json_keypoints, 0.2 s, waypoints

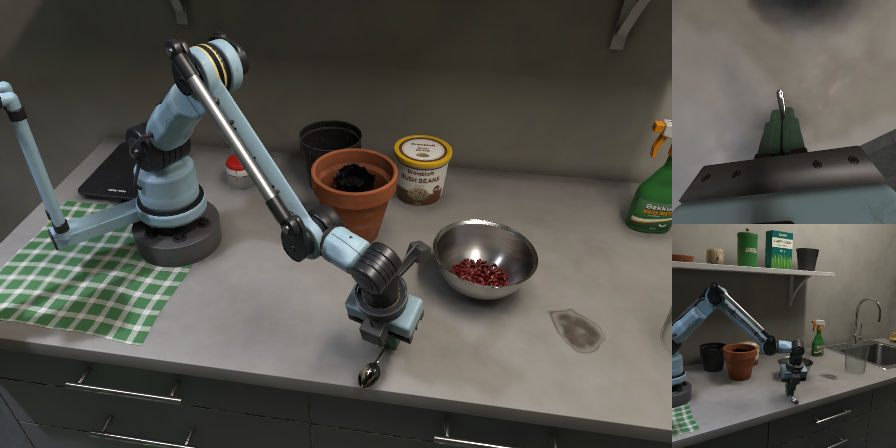R 425 160 16, -14 31 -94, 91 42 0, 6. Camera 816 -229 661, -64 46 -62, 59 81 0
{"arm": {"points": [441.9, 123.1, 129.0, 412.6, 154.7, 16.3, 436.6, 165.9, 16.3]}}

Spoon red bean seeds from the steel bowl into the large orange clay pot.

{"arm": {"points": [441.9, 125.0, 140.5, 415.6, 159.6, 28.2, 433.8, 167.9, 28.3]}}
